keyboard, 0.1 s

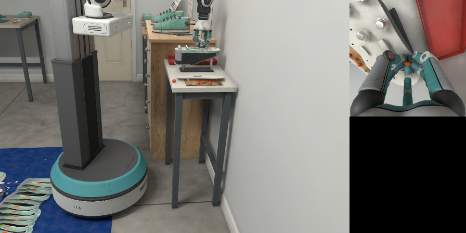R 173 413 1857, 0 100 0, 95 0 32, 14, tips 0 -16 146, 15 -4 145, 9 12 146, -8 11 145, -15 -5 146. Camera 1379, 1 43 90, 100 -3 0

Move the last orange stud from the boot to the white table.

> r3 x14
